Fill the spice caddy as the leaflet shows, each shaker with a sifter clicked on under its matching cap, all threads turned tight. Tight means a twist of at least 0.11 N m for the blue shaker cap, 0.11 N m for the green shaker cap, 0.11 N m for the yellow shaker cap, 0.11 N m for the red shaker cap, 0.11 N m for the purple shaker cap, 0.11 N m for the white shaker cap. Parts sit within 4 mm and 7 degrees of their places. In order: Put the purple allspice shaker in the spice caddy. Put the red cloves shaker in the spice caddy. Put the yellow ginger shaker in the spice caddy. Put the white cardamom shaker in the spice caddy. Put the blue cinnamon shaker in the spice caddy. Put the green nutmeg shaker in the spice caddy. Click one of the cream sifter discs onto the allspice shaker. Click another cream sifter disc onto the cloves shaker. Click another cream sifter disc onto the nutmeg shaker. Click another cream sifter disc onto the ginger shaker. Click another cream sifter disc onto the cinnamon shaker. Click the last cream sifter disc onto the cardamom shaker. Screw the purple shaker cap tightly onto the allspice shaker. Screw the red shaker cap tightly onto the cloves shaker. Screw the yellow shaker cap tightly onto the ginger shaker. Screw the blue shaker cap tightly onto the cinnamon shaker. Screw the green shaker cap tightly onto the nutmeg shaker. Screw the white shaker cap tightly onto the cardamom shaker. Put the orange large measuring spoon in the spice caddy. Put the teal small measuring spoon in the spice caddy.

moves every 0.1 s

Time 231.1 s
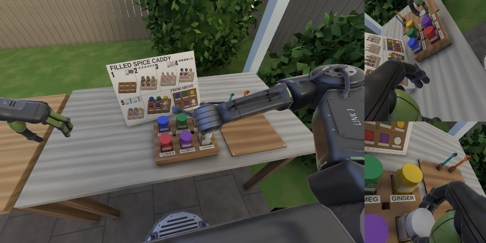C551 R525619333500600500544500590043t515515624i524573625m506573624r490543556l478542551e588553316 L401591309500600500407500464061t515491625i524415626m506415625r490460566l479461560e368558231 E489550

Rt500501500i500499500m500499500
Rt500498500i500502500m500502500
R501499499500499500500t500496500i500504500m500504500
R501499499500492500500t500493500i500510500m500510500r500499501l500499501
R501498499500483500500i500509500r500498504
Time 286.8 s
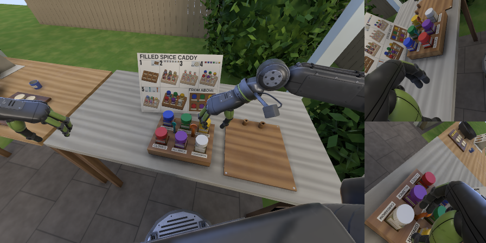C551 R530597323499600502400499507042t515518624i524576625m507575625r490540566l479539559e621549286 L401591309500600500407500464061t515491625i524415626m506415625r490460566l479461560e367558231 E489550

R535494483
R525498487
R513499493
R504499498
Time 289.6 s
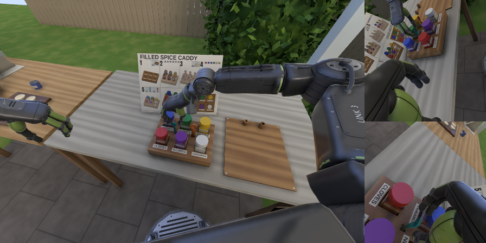C551 R491614342500600500403500525033t515523625i524571625m507570625r490540566l479539559e586550316 L401591309500600500407500464061t515491625i524415626m506415625r490460566l479461560e368558231 E489550

R501527499t500504500i500495500m500495500e494511503
R501525499t500504500i500495500m500495500e496512503
R501518499500499500500t500505500i500495500m500495500e498510501
Rt500505500i500495500m500495500e498504501
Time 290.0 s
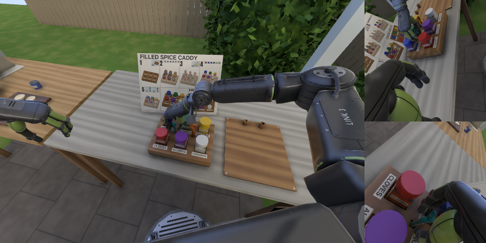C551 R491625342500600500403500524023t515527625i524565625m507564625r490540566l479539559e585555317 L401591308500600500407500464061t515491625i524415626m506415625r490460566l479461560e368558231 E489550

R501500499t500505500i500495500m500495500
Rt500505500i500495500m500495500
Rt500505500i500495500m500495500
Rt500505500i500494500m500495500
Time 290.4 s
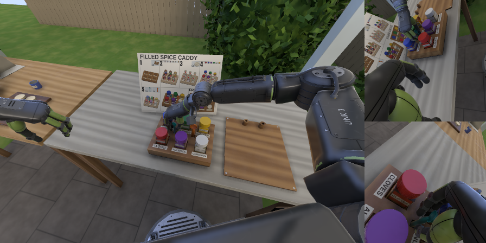C551 R491625342500600500403500524011t515533625i524559626m507558625r490540565l479539559e584554317 L401591309500600500407500464061t515491625i524415626m506415625r490460566l479461560e368558231 E489550

Rt500505500i500494500m500495500
Rt499505500i500494500m500495500
Rt500501500i499497500m500499500
Rt500503498i499499499r500501499l500500499
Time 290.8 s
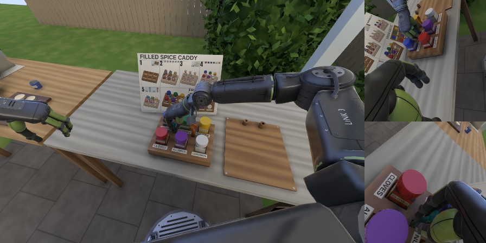C551 R491625342500600500403500524003t515536625i524554626m507554626r490540565l479539559e584554317 L401591309500600500407500464061t515491625i524415626m506415626r490460566l479461560e368558231 E489550

R501501499m500500499r500501498
R501502499l500500498
Rr500500498
hold
hold
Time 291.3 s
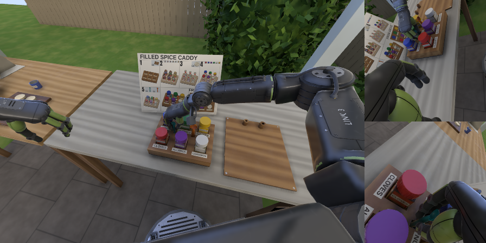C551 R491625342500600500403500524003t515537624i524555626m507555625r490540563l479539557e584555317 L401591309500600500407500464061t515491625i524415626m506415626r490460566l479461560e368558231 E489550

R502502499499493500500
R502502499499487500500
R501501499499490500500
hold
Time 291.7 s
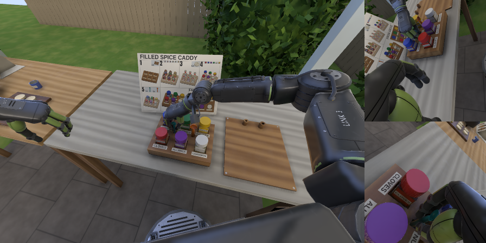C551 R491625343500600500401500512003t515537624i524555626m507555625r490540562l479539557e584557317 L401591309500600500407500464061t515491625i524415626m506415626r490460566l479461560e367558231 E489550

hold
hold
R501502499t500501500
Rt501500500i500499500
Rt500498500i500502500m500502500
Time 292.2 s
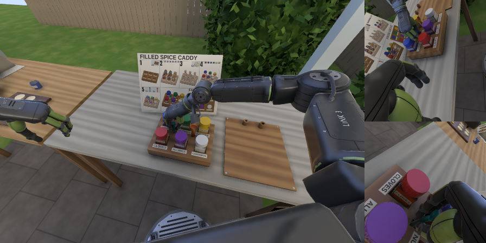C551 R491625343499600500401499512004t515536624i524555626m507555625r490540562l479539557e584557317 L401591309500600500407500464061t515491625i524415626m506415625r490460566l479461560e368558231 E489550

Rt500496500i500505500m500505500
R501499499t500489500i500513500m500513500r500500501l500500501
R501494499t500483500i500521499m500520500r500500502
R500484499t500486500i500516500m500516500r500500503l500500502
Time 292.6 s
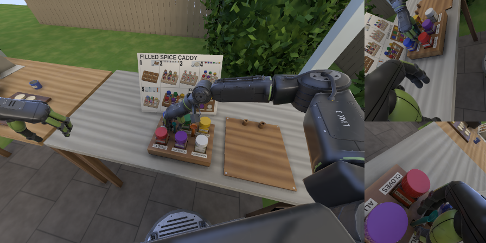C551 R491625342500600500401500512025t515527624i524567625m507566625r490540563l478539558e584556317 L401591309500600500407500464061t515491625i524415626m506415625r490460566l479461560e368558231 E489550

R501473499
R501465499r500500502
R504461498e503480498
R516468492
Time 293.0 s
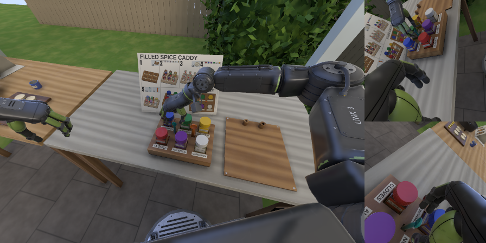C551 R492611342500600500401500512043t515518624i524576625m507576625r490540565l478539559e586550316 L401591308500600500407500464061t515491625i524415626m506415625r490460566l479461560e368558231 E489550

R530478485
R540485480
R545485479
R546487478
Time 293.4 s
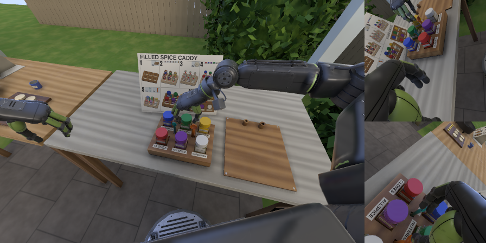C551 R507604335500600500401500512043t515518624i524576625m507576625r490540566l478539559e601547307 L401591308500600500407500464061t515491625i524415626m506415625r490460566l479461560e368558231 E489550

R545488477
R544488477
R545488478
R545490478
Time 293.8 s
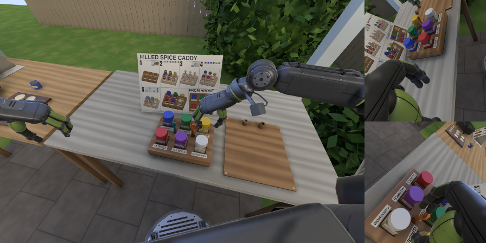C551 R526599326500600500401500512043t515518624i524576625m507576625r490540566l478539559e617549291 L401591309500600500407500464061t515491625i524415626m506415625r490460566l479461560e367558231 E489550

R542491479
R534494483
R525497488
R514499493
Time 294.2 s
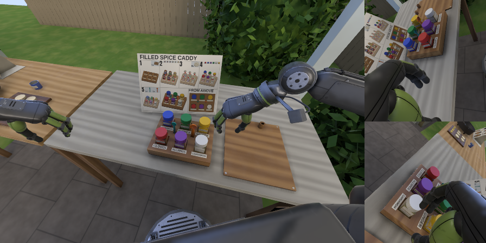C551 R541596319500600500401500512043t515518624i524576625m507576625r490540566l478539559e626551276 L401591309500600500407500464061t515491625i524415626m506415625r490460566l479461560e367558231 E489550

hold
hold
hold
hold
